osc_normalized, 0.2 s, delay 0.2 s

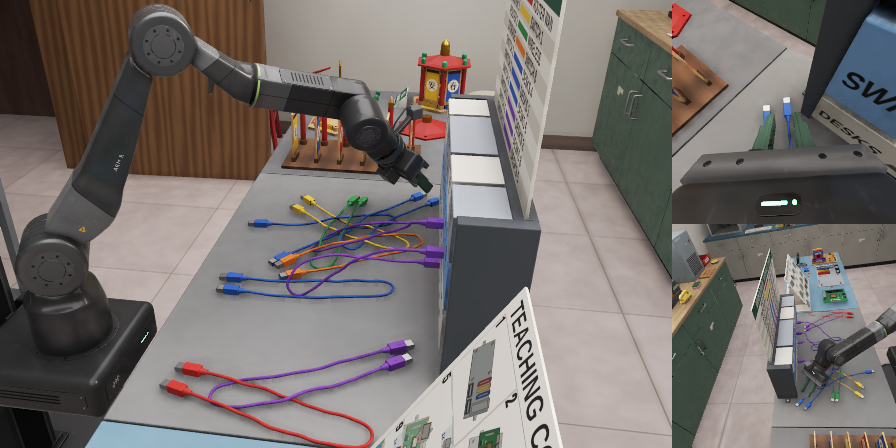R 708 304 58, 50 48 -72, 69 -72 0, 25. Base. Camera 699 -854 591, -13 87 -48, 99 14 0

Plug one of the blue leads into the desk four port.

[0.000, 0.000, 0.000, 0.000, 0.000, 0.000, 0.55, 0.000, 0.000, 0.000]
